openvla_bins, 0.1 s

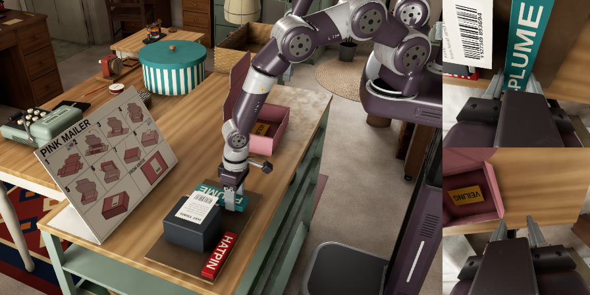R 261 -281 1576, -1 82 57, 36 -53 77, 44. L 38 150 1162, 0 83 55, 42 -50 76, 49. Base. Camera 1689, 0 -83 -56

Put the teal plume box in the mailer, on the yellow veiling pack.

128 128 128 128 128 128 120 129 109 118 128 129 130 123 128 128 128
